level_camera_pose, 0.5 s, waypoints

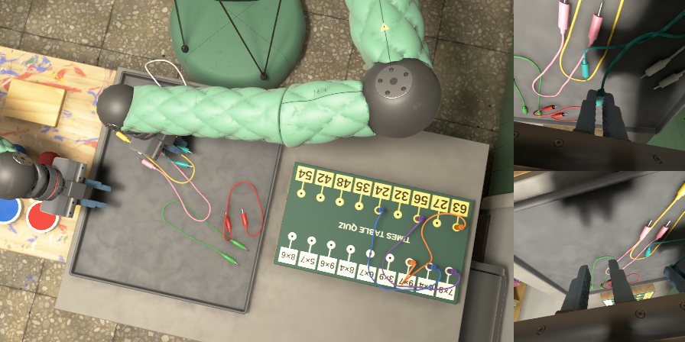R -338 1025 76, 52 85 -12, 22 0 97, 26. L -180 1057 191, 37 91 -19, 43 1 90, 10. Base. Camera 1137, 0 99 13, 100 0 0
R415756269552585488522500597026 L455764298537591481543501590010 B500500500

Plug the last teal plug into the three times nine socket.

R430756277552585488522500597026 L463762297492600499497501600000
